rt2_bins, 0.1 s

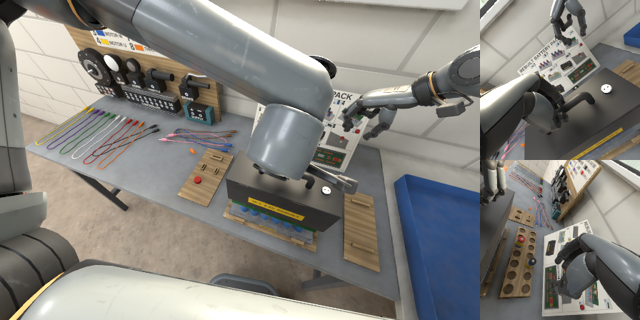R 527 -246 294, 0 0 -100, 63 78 0, 32, tips 16 22 123, 26 71 124, 6 71 124, -13 41 67. L 378 -61 273, 4 -3 -100, -97 25 -4, 8, tips 17 -36 123, 25 -61 124, 6 -60 124, -14 -43 56. Base. Head 9 52. Camera 125 12 615, 61 10 -78, 16 -99 0

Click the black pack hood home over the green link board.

0 128 128 128 128 128 128 169 128 128 128 128 128 128 128 128 128 128 128 128 128 128 120 128 128 128 255 128 128 128 128 128 128 128 128 128 128 128 128 128 128 128 128 128
